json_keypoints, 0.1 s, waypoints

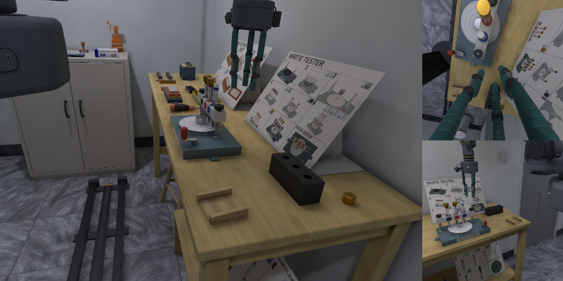R 600 -99 201, 0 1 -100, 93 36 0, 41. Base. Camera -30 -422 348, 76 50 -42, 58 -82 6
{"arm": {"points": [600.2, -99.5, 321.3, 571.2, -109.5, 201.4, 628.1, -87.7, 201.3]}, "base": [0.0, 0.0, 0.000]}

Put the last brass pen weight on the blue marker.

{"arm": {"points": [587.7, -145.9, 303.5, 558.8, -157.2, 183.6, 615.7, -135.3, 183.3]}, "base": [0.1, 0.0, -0.001]}
